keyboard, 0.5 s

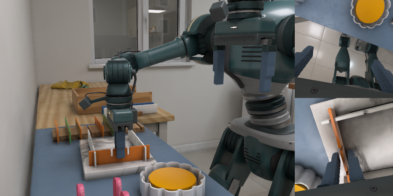R -73 272 678, 0 100 0, -29 0 96, 16. L 186 71 546, 0 100 0, -47 0 88, 110. Base. Camera 324, 0 19 98, 100 0 0

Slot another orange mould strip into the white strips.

R> d1 r22 w1
